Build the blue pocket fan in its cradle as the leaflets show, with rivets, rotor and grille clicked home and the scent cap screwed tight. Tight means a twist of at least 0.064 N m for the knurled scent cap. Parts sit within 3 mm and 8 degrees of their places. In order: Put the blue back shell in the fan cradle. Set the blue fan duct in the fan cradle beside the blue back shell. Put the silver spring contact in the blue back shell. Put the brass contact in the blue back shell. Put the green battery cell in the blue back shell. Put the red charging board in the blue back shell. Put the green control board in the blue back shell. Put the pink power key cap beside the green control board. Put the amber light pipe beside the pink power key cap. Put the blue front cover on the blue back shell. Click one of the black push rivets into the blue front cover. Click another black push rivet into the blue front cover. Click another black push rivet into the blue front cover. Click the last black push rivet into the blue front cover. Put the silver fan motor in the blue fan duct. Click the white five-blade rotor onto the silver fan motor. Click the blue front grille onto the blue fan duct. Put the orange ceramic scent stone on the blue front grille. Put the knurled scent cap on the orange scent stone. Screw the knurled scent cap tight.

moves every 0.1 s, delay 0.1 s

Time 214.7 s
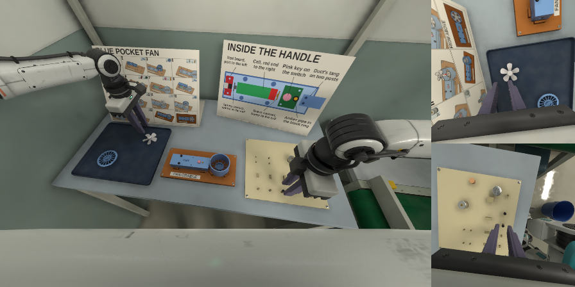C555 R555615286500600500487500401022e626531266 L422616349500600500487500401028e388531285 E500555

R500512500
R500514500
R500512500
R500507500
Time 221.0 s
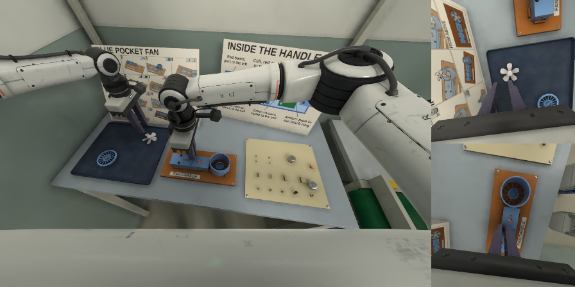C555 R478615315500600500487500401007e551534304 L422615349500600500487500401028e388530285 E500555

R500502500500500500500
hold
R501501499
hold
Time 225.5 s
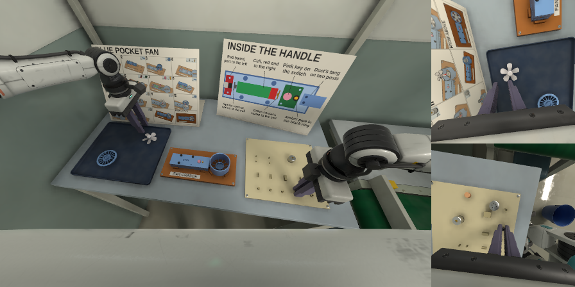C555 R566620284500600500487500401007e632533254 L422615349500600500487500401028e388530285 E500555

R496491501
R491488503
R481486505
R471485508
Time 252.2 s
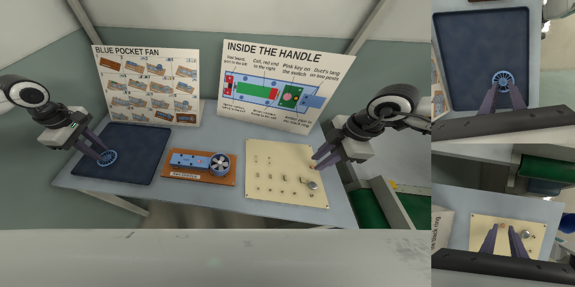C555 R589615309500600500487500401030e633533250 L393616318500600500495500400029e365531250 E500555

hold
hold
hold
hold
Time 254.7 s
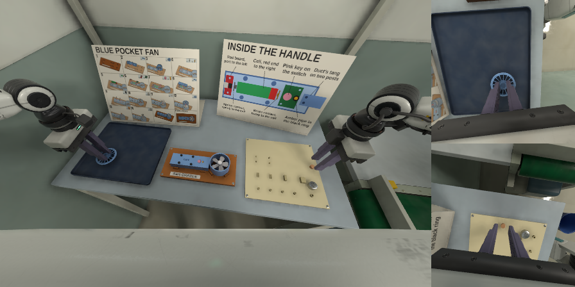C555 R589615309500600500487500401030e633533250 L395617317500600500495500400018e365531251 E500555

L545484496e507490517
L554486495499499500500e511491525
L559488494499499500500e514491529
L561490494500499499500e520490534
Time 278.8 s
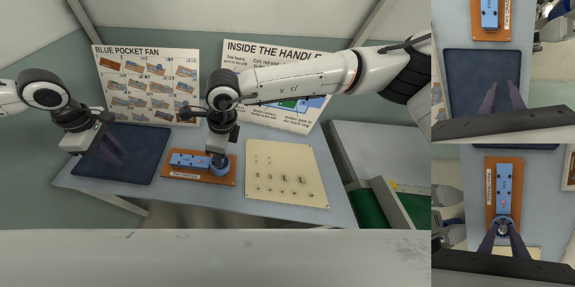C555 R502608308500600500525500597035e576527302 L417609309500600500504500400029e367528255 E500555

hold
hold
hold
hold
R500500500500503500500
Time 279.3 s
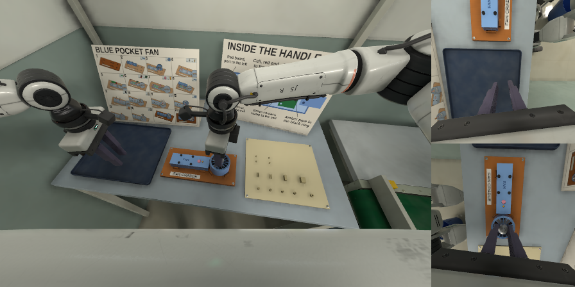C555 R502608308500600500525500597025e576527302 L417609309500600500504500400029e367528255 E500555

R500501500500514500500
R500501500500527500500
R500501500500542500500
R500501500500553500500
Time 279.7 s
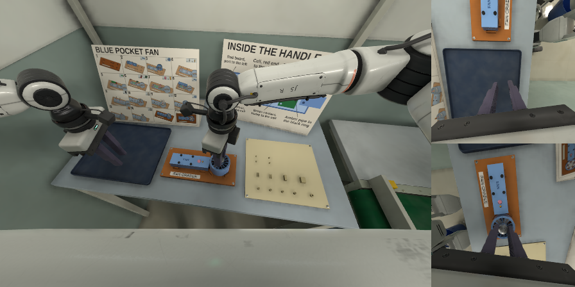C555 R502608308500600500545500589025e576527302 L417609309500600500504500400029e367528255 E500555

R500501500500557500500e499496500
R500501500500558500500
R500501500500558500500
R500501500500558500500
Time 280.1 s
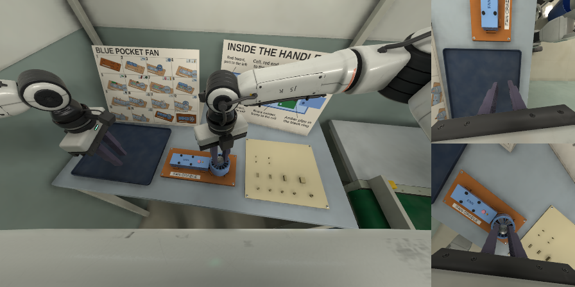C555 R502609308500600500597500526025e575527302 L417609309500600500504500400029e367528255 E500555

R500501500500558500500
R499501500500558500500e499497500
R499501500500558500500
R499501500501558500500
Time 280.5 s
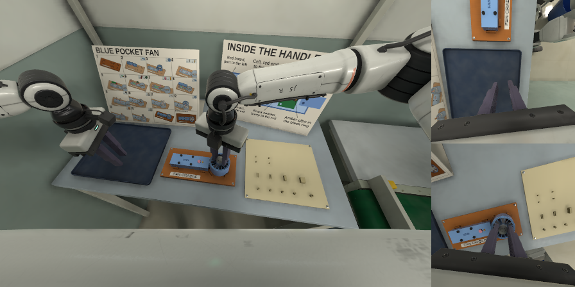C555 R502609308501600500581499441025e575526302 L417609309500600500504500400029e367528255 E500555

R500501501501558500500
R500501501501558500500e501495499
R500501501501559500500
R499501501501558500500
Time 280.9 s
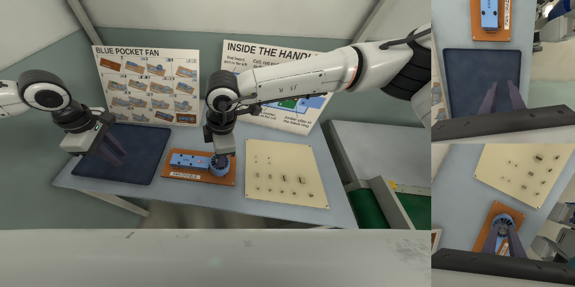C555 R502609308500600500506500400025e575524302 L417609309500600500504500400029e367528255 E500555

R499501501500558500500
R500501501501558500500
R500501502501558500500e498495500
R500501502501558500500
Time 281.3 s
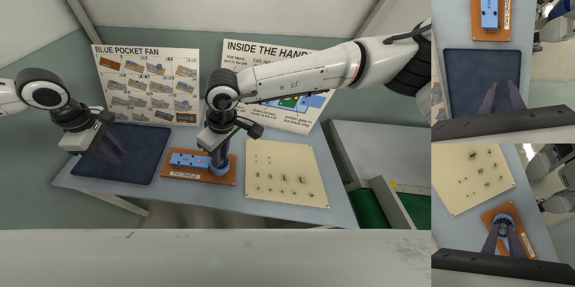C555 R502608308500600500426500433025e574523302 L417608309500600500504500400029e367528255 E500555

R500501502501559500500
R499501501501559500500
R500501501500558500500e498493499
R500501501500558500500
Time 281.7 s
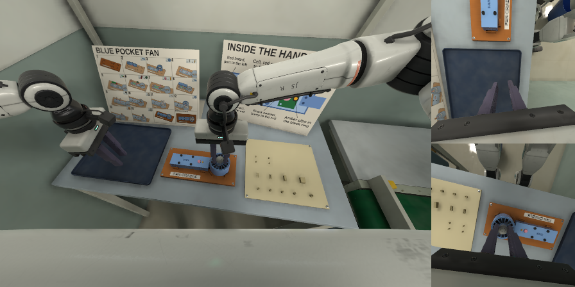C555 R502609308500600500401500516025e574522302 L417609309500600500504500400029e367528255 E500555

R500501501500558499500
R500501501500556499500
R500501501500547499500
R500501501500535500500
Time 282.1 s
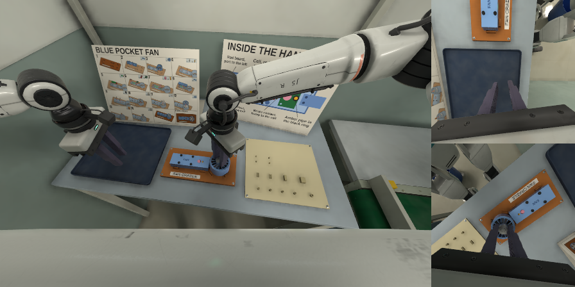C555 R502609308500600500449500586025e574519301 L417609309500600500504500400029e367528255 E500555

R500501501500519500500
hold
hold
R500501501500500500510
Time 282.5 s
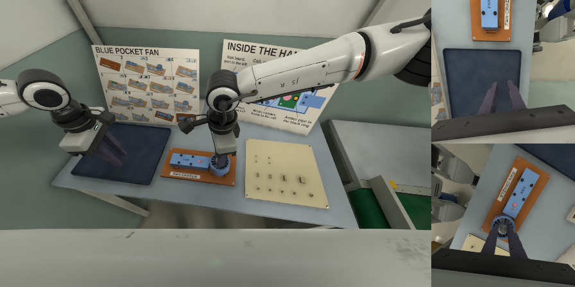C555 R502609308500600500479500598025e573518301 L417609309500600500504500400029e367528255 E500555

hold
hold
hold
hold
hold
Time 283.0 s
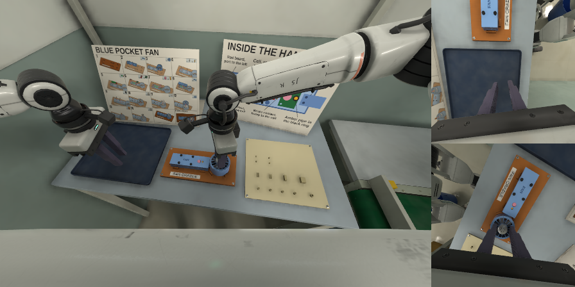C556 R502609308500600500480500598035e573519301 L417609309500600500504500400029e367528255 E500555

R500500499500498500500
R500500500500486500500
R500500500500472500500
R500499500500458500500
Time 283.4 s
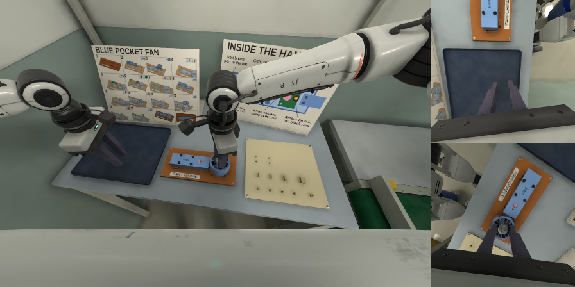C555 R502609308500600500471500596035e573519301 L417609309500600500504500400029e367528255 E500555

R500499500500447500500
R500500500500443500500
R500501500500442500500e502501500
R500500500500442500500
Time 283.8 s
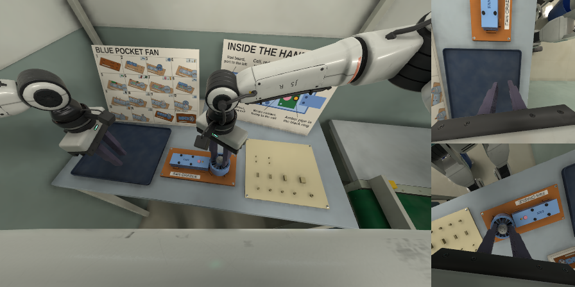C555 R502609308500600500414500550035e574521302 L417609309500600500504500400029e367528255 E500555

R500499500500442500500
R500500500500442501500
R500500500500444501500
R500500500500453500500
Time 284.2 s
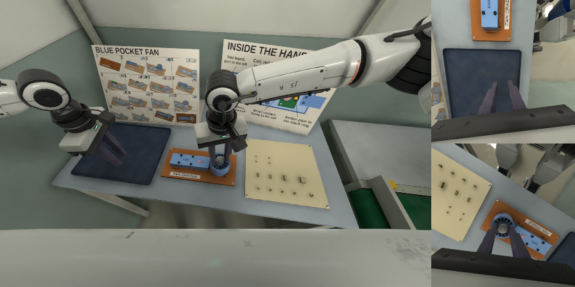C555 R502609308500600500406500465035e574522302 L417609309500600500504500400029e367528255 E500555

R500500500500465500500
R500500500500481500500
hold
hold
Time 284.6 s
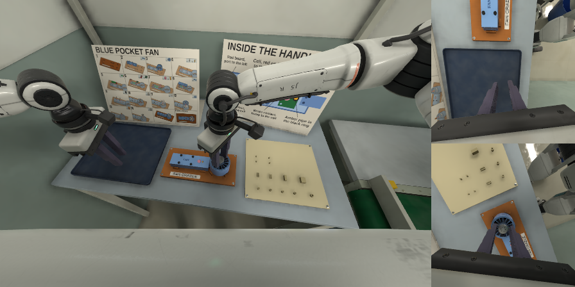C555 R502609308500600500438500422035e575524302 L417609309500600500504500400029e367528255 E500555

R500500500500501500487
hold
R500500500500500500500
hold
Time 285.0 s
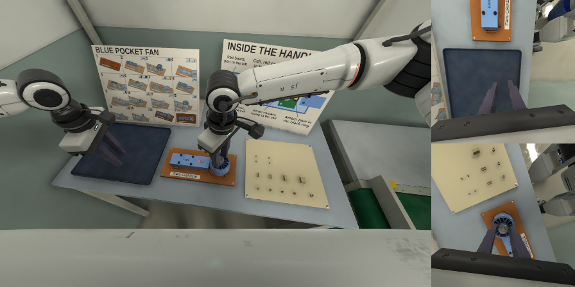C555 R502609308500600500438500422035e575524302 L417609309500600500504500400029e367528255 E500555

hold
R500500500500500500494
R500500500500502500500
R500501500500511500500
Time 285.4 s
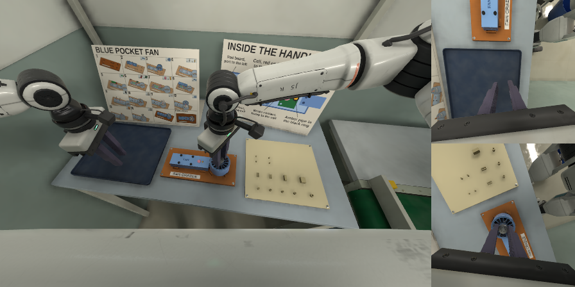C555 R502609308500600500438500422025e575524302 L417609309500600500504500400029e367528255 E500555

R500501500500522500500e498497500
R500501500500534500500
R500501500500544500500
R500501500500547500500
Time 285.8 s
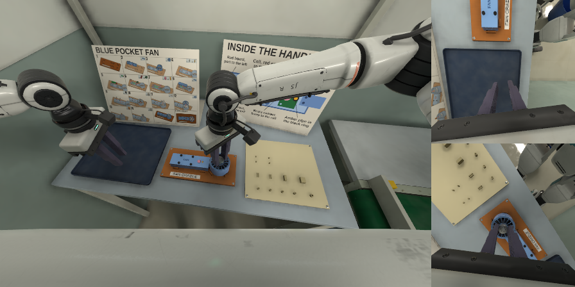C555 R502609308500600500416500445025e574523302 L417609309500600500504500400029e367528255 E500555

R500501500500547500500
R500501500500547500500e497496500
R500501500500546500500
R500501501500539500500
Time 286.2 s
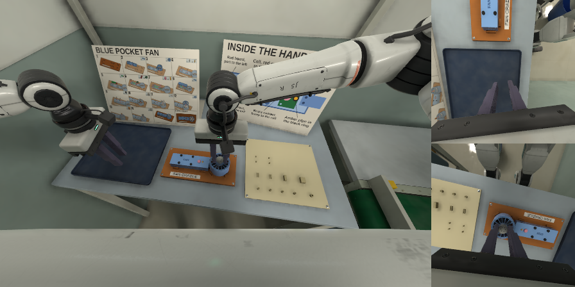C555 R502609308500600500401500514025e574522302 L417609309500600500504500400029e367528255 E500555

R500501501500529500500
R499500500500516500500
hold
hold
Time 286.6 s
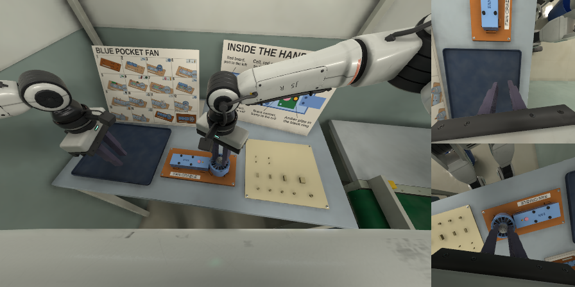C555 R502610308500600500416500555025e574521302 L417609309500600500504500400029e367528255 E500555

hold
hold
R499500500500500500519
hold
hold
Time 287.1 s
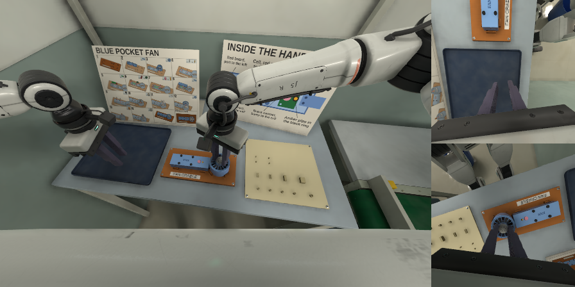C555 R502610308501600500417501556025e574521302 L417609309500600500504500400029e367528255 E500555

hold
hold
hold
R500498500
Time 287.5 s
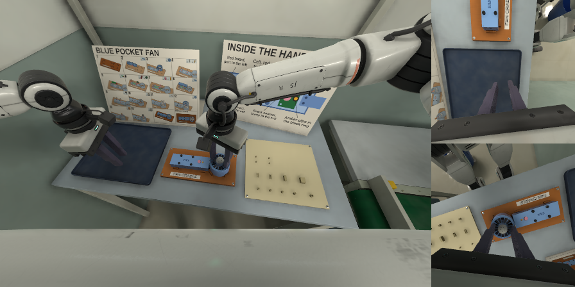C555 R502610308500600500417501556044e574521302 L417609309500600500504500400029e367528255 E500555

R500493500
R502486500
R507480499
R517479498
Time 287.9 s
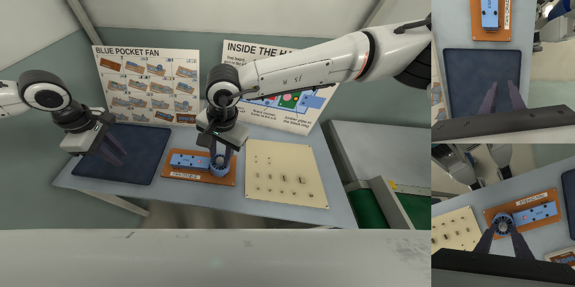C555 R503605308500600500417500556044e574520301 L417609309500600500504500400029e367528255 E500555

R531481496
R543485494e543489482
R551490493e548493477
R549495493e545498476
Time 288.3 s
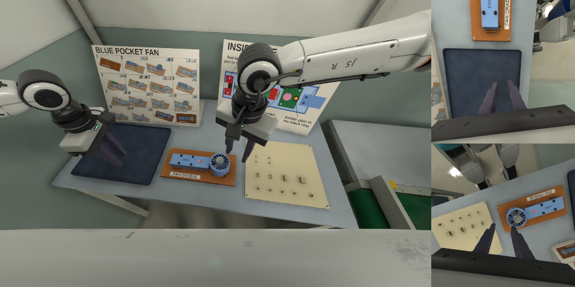C555 R518597306500600500417500556044e588514296 L417609309500600500504500400029e367528255 E500555

R541500494
R529503496
R517505498
R508504499
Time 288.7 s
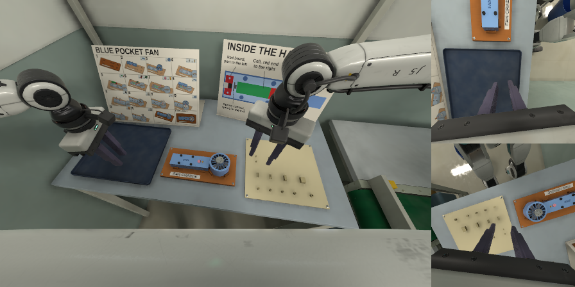C555 R534597304500600500417500556044e605515287 L417609309500600500504500400029e367528255 E500555

R503502499
hold
hold
hold
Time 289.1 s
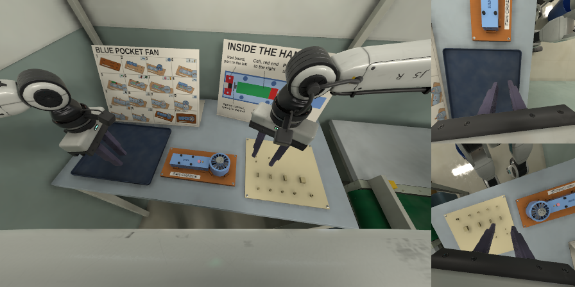C555 R535598304500600500417500556044e606515285 L417609309500600500504500400029e367528255 E500555

hold
hold
hold
hold
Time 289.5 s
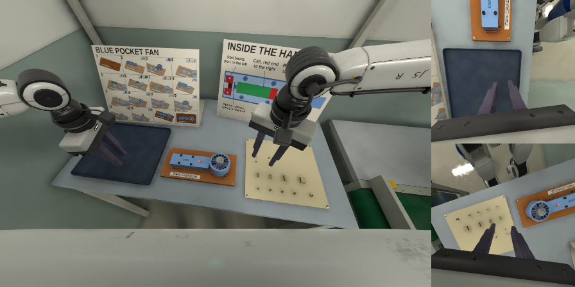C555 R535598304500600500417500556044e606515286 L417609309500600500504500400029e367528255 E500555

hold
hold
hold
hold
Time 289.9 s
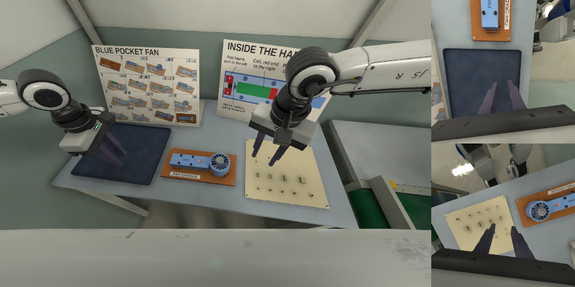C555 R535598304500600500417500556044e606515286 L417609309500600500504500400029e367528255 E500555

done
